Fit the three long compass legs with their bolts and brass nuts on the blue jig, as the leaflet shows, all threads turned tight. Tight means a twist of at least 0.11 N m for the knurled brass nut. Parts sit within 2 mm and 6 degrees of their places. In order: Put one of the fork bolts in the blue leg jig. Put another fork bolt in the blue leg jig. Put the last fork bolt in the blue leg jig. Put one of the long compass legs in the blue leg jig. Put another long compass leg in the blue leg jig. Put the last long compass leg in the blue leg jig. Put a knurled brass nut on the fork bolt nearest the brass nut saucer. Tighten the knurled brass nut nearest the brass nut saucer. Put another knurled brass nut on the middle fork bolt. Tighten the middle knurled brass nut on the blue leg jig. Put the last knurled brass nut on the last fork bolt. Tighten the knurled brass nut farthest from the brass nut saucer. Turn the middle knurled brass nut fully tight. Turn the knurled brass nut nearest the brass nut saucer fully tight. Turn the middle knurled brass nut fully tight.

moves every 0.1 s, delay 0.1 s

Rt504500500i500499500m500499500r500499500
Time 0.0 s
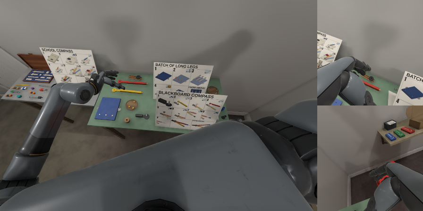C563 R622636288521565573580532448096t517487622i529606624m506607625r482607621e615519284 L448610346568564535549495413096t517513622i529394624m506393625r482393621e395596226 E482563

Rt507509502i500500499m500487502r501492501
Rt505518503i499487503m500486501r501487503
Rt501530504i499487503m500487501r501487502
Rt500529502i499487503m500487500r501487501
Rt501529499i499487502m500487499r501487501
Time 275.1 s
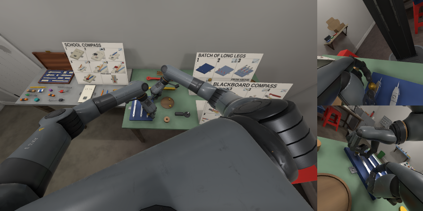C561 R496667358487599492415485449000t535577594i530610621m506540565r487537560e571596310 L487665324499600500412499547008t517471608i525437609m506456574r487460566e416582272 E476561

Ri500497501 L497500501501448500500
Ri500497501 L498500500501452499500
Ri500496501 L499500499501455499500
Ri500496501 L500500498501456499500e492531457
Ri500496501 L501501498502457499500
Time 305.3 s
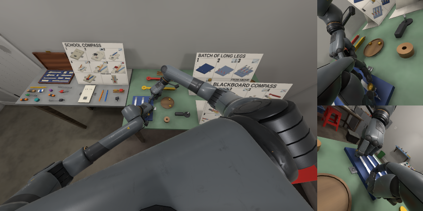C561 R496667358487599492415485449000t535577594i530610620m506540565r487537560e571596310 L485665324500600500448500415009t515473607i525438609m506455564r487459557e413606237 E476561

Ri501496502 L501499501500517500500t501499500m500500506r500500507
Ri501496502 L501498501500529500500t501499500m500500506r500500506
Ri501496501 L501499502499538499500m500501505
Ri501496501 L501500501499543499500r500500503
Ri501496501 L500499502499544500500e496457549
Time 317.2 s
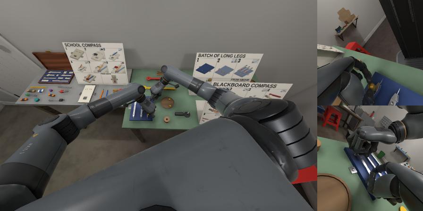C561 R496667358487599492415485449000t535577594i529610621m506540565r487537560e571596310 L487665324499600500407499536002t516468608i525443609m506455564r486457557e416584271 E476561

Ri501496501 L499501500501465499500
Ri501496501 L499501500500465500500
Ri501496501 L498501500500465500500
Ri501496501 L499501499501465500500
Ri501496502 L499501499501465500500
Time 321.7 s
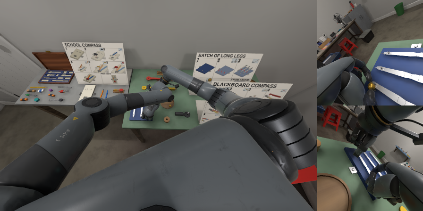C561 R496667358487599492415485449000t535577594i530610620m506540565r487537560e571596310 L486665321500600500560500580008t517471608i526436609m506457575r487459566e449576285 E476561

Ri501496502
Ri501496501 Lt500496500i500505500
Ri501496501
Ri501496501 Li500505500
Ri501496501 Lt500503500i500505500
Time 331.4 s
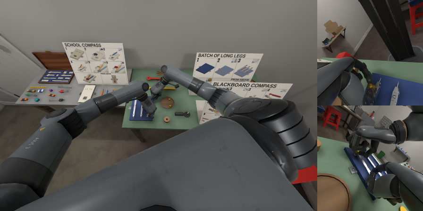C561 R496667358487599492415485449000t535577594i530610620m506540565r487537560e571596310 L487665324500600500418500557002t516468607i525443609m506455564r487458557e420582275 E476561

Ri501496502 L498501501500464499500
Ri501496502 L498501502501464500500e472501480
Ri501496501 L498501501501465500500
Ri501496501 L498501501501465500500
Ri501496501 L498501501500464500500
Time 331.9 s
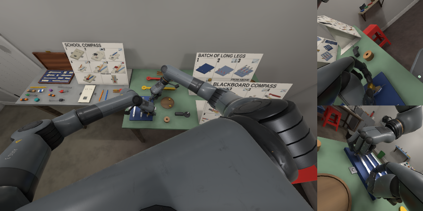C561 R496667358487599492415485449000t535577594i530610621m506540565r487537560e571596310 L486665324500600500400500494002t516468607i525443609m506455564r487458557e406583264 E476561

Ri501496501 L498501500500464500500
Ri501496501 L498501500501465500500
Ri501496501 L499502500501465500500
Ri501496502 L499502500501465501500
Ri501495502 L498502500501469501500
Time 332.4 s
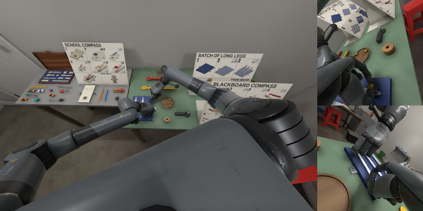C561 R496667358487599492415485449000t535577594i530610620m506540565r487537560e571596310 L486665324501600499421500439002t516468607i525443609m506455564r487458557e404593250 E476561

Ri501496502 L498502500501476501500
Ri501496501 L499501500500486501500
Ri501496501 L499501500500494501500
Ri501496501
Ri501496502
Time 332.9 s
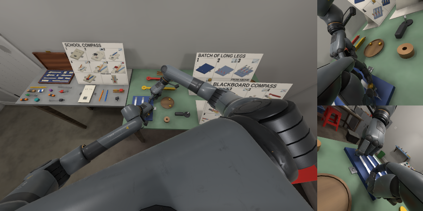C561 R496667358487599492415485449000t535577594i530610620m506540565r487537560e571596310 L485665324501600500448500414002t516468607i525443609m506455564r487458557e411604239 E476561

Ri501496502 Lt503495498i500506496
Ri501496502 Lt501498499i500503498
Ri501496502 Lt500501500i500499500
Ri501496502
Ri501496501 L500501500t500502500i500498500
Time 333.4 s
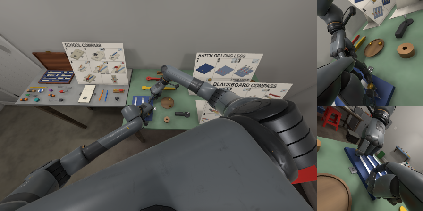C561 R496667358487599492415485449000t535577594i530610621m506540565r487537560e571596310 L485665324500600500448500414004t516469607i525442609m506455564r487458557e411604239 E476561

Ri501496501 Lt500502500i500497500
Ri501496501 Lt500504501i500496500
Ri501496501 Lt500503500i500495500m500500502r500501501
Ri501496501 Lt501500500m500501505r500501505
Ri501496501 Li500499500m500502507r500501505
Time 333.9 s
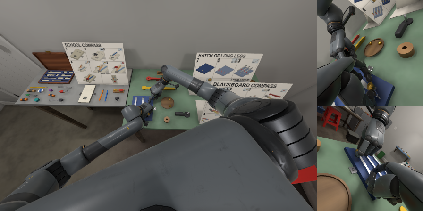C561 R496667358487599492415485449000t535577594i530610620m506540565r487537560e571596310 L485665324500600500448500414010t516472608i525437609m506455565r487458557e411604238 E476561

Ri501496501 L500500501500501500500t501499500m500501507r500501506
Ri501496502 L501499501500510500500m500500506r500501505
Ri501496502 L501498501500522500500
Ri501496502 L502498501499533500500r500500502
Ri501496502 L502500501499541499500m500500501r500500501
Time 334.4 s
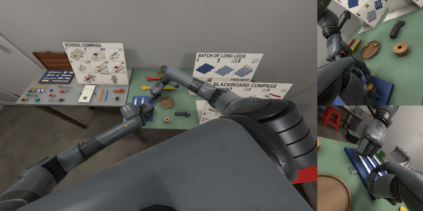C561 R496667358487599492415485449000t535577594i530610621m506540565r487537560e571596310 L485665324499600500431500428009t517471608i525436609m506456574r487460566e405596247 E476561

Ri501496501 L501500501499543499500r500500501e491453550
Ri501496501 L500499501499543500500
Ri501496501 L502499500499543500500
Ri501496501 L502499500499547499500
Ri501496502 L503499498499552499500
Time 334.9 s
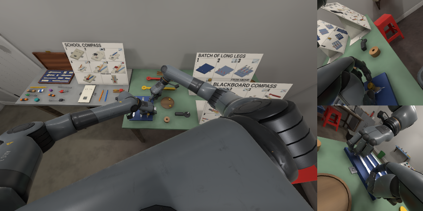C561 R496667358487599492415485449000t535577594i530610620m506540565r487537560e571596310 L486665324499600501400499491009t517471608i525436609m506456575r487460567e406580266 E476561

Ri501496502 L504498498498554499500
Ri501496502 L503499498498554500500
Ri501496501 L502499498499554500500
Ri501496501 L501499497499554500500
Ri501496501 L500500497499554501500e551492516
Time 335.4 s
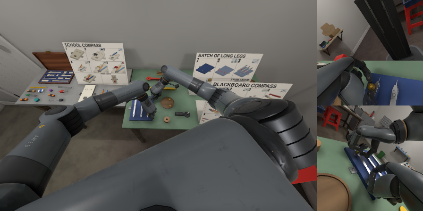C561 R496667358487599492415485449000t535577594i530610621m506540565r487537560e571596310 L487665323501600501445500583009t517471608i525436609m506456575r487460567e433579281 E476561

Ri501496502 L500500497499553501500
Ri501496502 L500499498500553501500
Ri501496502 L499500498500553501500
Ri501496501 L498501498500545501500
Ri501496501 L499501499500535501500e507501499
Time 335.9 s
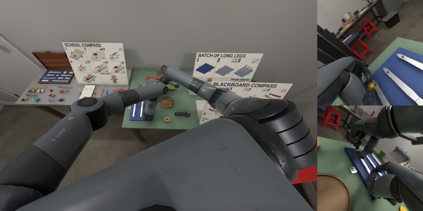C561 R495667358487599492415485449000t535577594i530611621m506540565r487537560e571596310 L486665322501600500530500595009t517471608i525436609m506456575r487460567e448576285 E476561

Ri501496501 L499501500500520501500
Ri501496501
Ri501496501 L500500500500501500500
Ri501496502
Ri501496502
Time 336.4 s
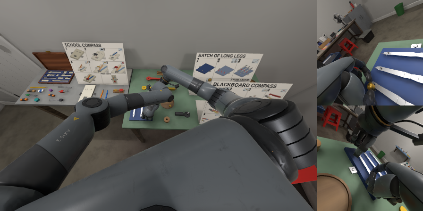C561 R496667358487599492415485449000t535577594i530610620m506540565r487537560e571596310 L486665321500600500560500580009t517471608i525436609m506456575r487460567e449576285 E476561

Ri501496502 Lt500498500i500502500
Ri501496501 Lt500495500i499505500
Ri501496501
Ri501496501 Li499505500
Ri501496502 Lt500503500
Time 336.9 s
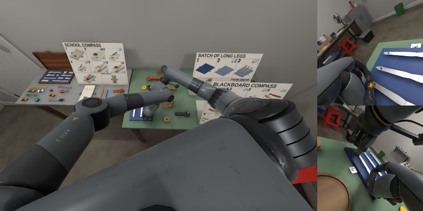C561 R496667358487599492415485449000t535577594i530610620m506540565r487537560e571596310 L486665322500600500559500580003t517468608i525441609m506456575r487460567e449576284 E476561

Ri501496502 Lt501500499i500502499
Ri501495502 Lt501496497i500504497m500500497r500500497
Ri501495501 Lt501494497
Ri501496501 L500500500500499500500t500497499i500501499m500500497r500500497
Ri501496501 L501500500500493500500t501496499i500503499m500500497r500500497
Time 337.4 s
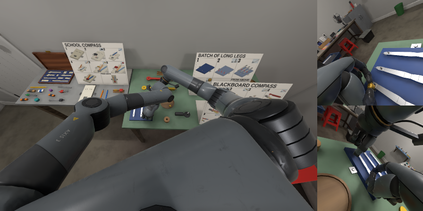C561 R496667358487599492415485449000t535577594i530610620m506540565r487537560e571596310 L486665322500600500559500581002t517468607i525442608m506456572r487460564e449576285 E476561

Ri501496502 L501500501500484500500m500500497r500500497
Ri501496502 L501500501500475500500m500500497r500500497
Ri501496502 L501500501500468500500
Ri501495502 L501500501500465500500i500504498m500500497r500499498
Ri501495501 L500500502500465500500
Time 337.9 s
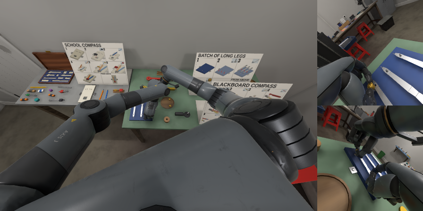C561 R496667358487599492415485449000t535577594i530610621m506540565r487537560e571596310 L487665322500600500521500598002t517468607i525442609m506456568r487460560e448578284 E476561

Ri501496501 L500500502500465500500m500500497r500499498e480503497
Ri501496501 L500500502500465500500m500499498r500499499
Ri501496502 L500500501500465499500t501496499i500505498r500499499
Ri501496502 L500500501500465499500t501495499m500499499r500499499
Ri501495502 L500500502500465500500t501494498i500506497e467505489
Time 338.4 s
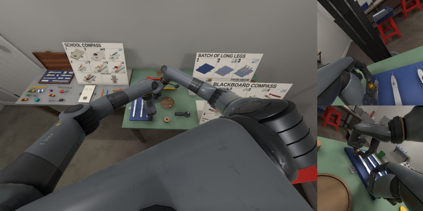C561 R496667358487599492415485449000t535577594i530610621m506540565r487537560e571596310 L487665323500600500457500590003t517468607i525443609m506455565r487458558e437581281 E476561

Ri501495502 L500500502500464500500m500500499r500499499
Ri501496501 L499500502500464500500t502493497i500506496
Ri501496501 L499500502500465499500
Ri501496501 L499500501501465499500
Ri501496502 L499500501501465500500e471503478
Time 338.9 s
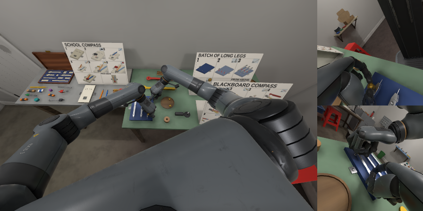C561 R496666358487599492415485449000t535577594i530610620m506540565r487537560e571596310 L487665324500600500410500544002t517468607i525442609m506455564r486457557e420584273 E476561

Ri501496502 L498500501500464500500
Ri501496502 L498501501500464500500
Ri501496501 L498501501501465500500
Ri501496501 L498501500501465500500
Ri501496501 L498500500500464500500
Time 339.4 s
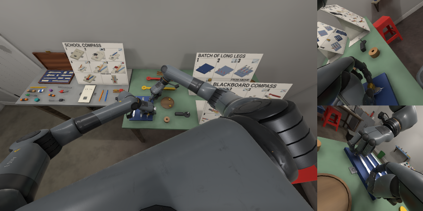C561 R496667358487599492415485449000t535577594i530610621m506540565r487537560e571596310 L486665324500600500402500479002t517468607i525442609m506455564r486457557e407587260 E476561

Ri501496501 L499501500500464500500
Ri501496501 L499501500501465500500
Ri501496502 L499501499501465501500
Ri501496502 L499501500500470501500
Ri501496502 L499501500500477501500
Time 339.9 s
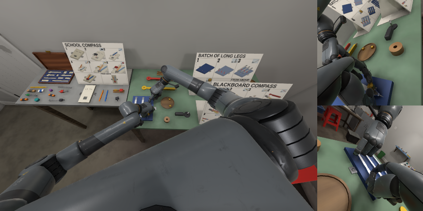C561 R496667358487599492415485449000t535577594i530610621m506540565r487537560e571596310 L485665324501600500435500424002t516468607i525442609m506455564r486457557e408601242 E476561

Ri501496501 L499501500500487501500
Ri501496501
Ri501496501 L500501500
Ri501496501
Ri501496502 L500501500500500500500
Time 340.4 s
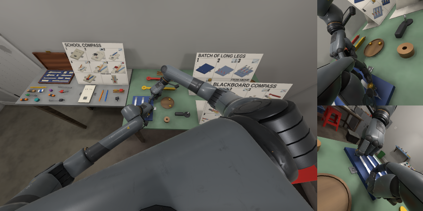C561 R496667358487599492415485449000t535577594i530610620m506540565r487537560e571596310 L485665324500600500448500415002t517468607i525442609m506455564r486457557e414606236 E476561

Ri501496502
Ri501496502 Lt501497499i500504498
Ri501496501 Lt500499500i500501500
Ri501496501 Lt500501500i500499500
Ri501496501 Lt500502500i500498500
Ri501496502 Lt500502500i500497500
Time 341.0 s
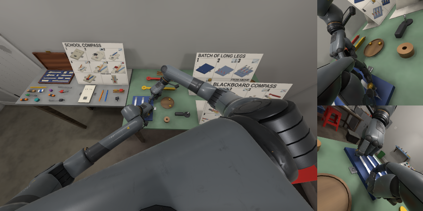C561 R496667358487599492415485449000t535577594i530610620m506540565r487537560e571596310 L485665324500600500448500415003t516468607i525442609m506455564r486457557e414606236 E476561

Ri501496502 Lt500503500i500497500
Ri501496502 Li500497500
Ri501496501 Lt501501500i500497500m500501505r500502504
Ri501496501 L500499500500505500500m500500506r500503506
Ri501496501 L501498501500517500500m500500506r500502507
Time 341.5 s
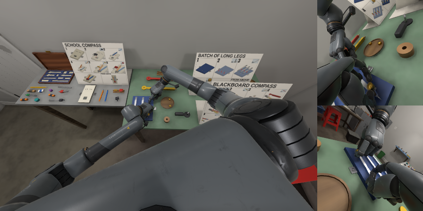C561 R496667358487599492415485449000t535577594i530610621m506540565r487537560e571596310 L485665324500600500448500415009t516472607i525437609m506456565r486457558e414607236 E476561

Ri501496501 L502498501500529500500m500500506r500501505
Ri501496501 L502499501500539500500m500501505r500500504
Ri501496501 L501499501499545500500e483456551
Ri501496502 L501499502499546500500
Ri501495502 L501499501499546499500m500500501
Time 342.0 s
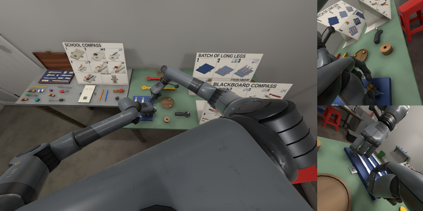C561 R496667358487599492415485449000t535577594i530610620m506540565r487537560e571596310 L486665324499600501410499456008t517471607i525436609m506456574r487460566e405592253 E476561

Ri501495502 L502499500498549499500
Ri501496502 L503499498498552499500
Ri501496502 L504498498499554499500
Ri501496502 L503499498499554500500
Ri501496501 L502499498499554500500
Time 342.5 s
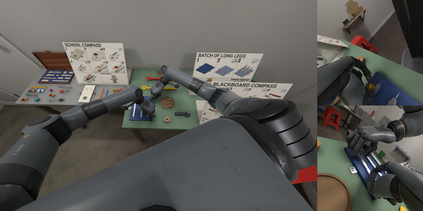C561 R496667358487599492415485449000t535577594i530610621m506540565r487537560e571596310 L487665324500600501416499554008t517471607i525436609m506456575r487460566e422581276 E476561

Ri501496501 L501499497499554500500
Ri501496501 L500499497499554501500
Ri501496501 L500500497499554501500e547490513
Ri501496502 L500500498499554501500
Ri501496502 L499500499500553501500
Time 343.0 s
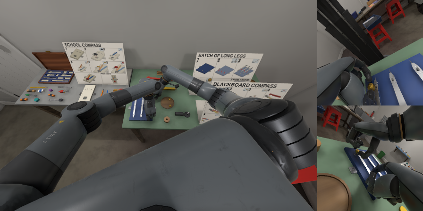C561 R496667358487599492415485449000t535577594i530610620m506540565r487537560e571596310 L487665322501600500489500599008t517471607i525436609m506456575r487460566e442578283 E476561

Ri501495502 L499500499500546501500
Ri501495501 L498501499500536501500
Ri501496501 L498501499500521501500e503495502
Ri501496501 L500500500500508500500
Ri501496502
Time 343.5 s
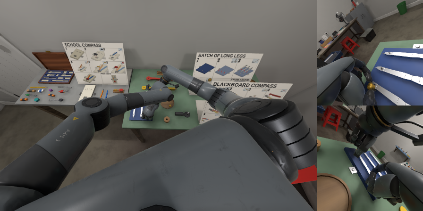C561 R496667358487599492415485449000t535577594i530610620m506540565r487537560e571596310 L486665322500600500559500581008t517471607i525436609m506456575r487460566e450575285 E476561

Ri501496502
Ri501496502 Lt500499500i500501500
Ri501495501 Lt500495500i499505500
Ri501496501
Ri501496501 Li499505500
Ri501496502 Lt500503500i499505500
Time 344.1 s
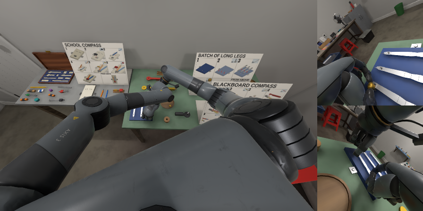C561 R496667358487599492415485449000t535577594i530610620m506540565r487537560e571596310 L486665322500600500559500580003t517468607i525440609m506456575r487460566e450575285 E476561

Ri501496502 Lt501501499i500501499
Ri501496502 Lt501497499i500502498m500500498r500500498
Ri501496501 Lt501496499m500500497r500500497
Ri501496501 Li500502499m500500497
Ri501496501 L500500500500493500500m500500497r500500497
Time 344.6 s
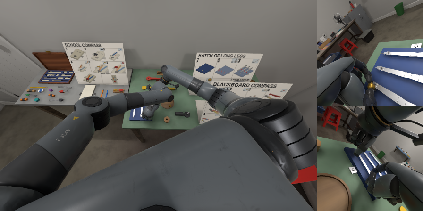C561 R496667358487599492415485449000t535577594i530610621m506540565r487537560e571596310 L486665322500600500559500581003t517468607i525442608m506456573r487460565e450576285 E476561

Ri501496501 L500500500500484500500m500500497r500500497
Ri501496502 L500500501500475500500i500503499m500500497
Ri501496502 L501500501500468500500
Ri501495502 L501500501500464500500
Ri501495501 L500501502500463500500e484503498
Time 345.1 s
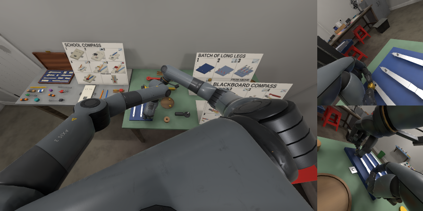C561 R496667358487599492415485449000t535577594i530610621m506540565r487537560e571596310 L486665322500600500522500598002t517468607i525442609m506456569r487460561e447578284 E476561

Ri501495501 L500500502500463500500
Ri501496501 L500500502500463500500m500500499r500499499
Ri501495502 L500500502500463500500t501496499i500503499
Ri501495502 L500500502500463499500m500499498r500499498e466504490
Ri501495502 L500500502500463499500t501495498i500504498m500499498r500499498
